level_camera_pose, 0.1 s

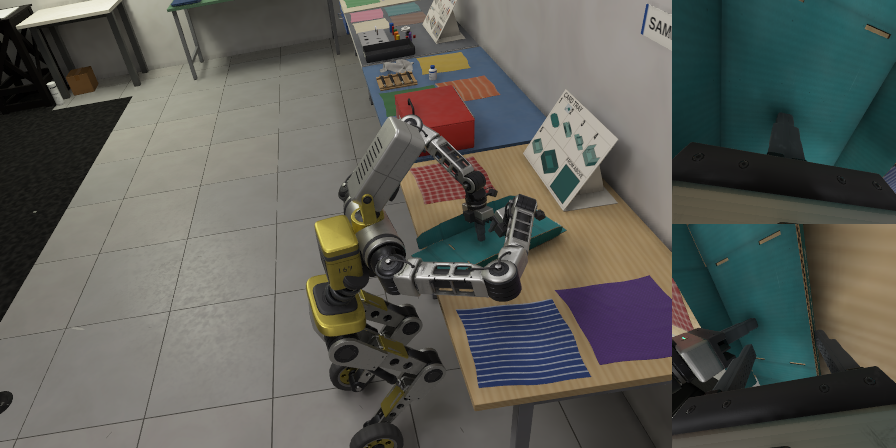R 362 1127 1325, -18 90 40, 38 44 -81, 81. L 325 1191 1429, 9 98 -19, 42 -21 -88, 0. Base. Camera 2006, -9 59 80, 99 15 0
R591782581482590540538544419081 L581798607509598481542479412000 B500500500

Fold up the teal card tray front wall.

R590782582481589541538546420081 L581800607509598481542479412000
